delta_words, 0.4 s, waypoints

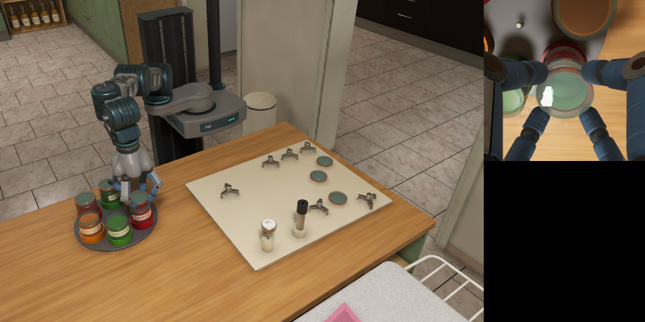R -289 737 861, 0 100 0, 99 0 -16, 52, tips 0 -34 156, 35 0 156, 0 36 157, -36 0 157. Base. Camera 847, 0 58 81, 100 0 0

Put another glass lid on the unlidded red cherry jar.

R down 14 tipaway 0 close 15t500514495i479500491m500478491r522500491 B500500500
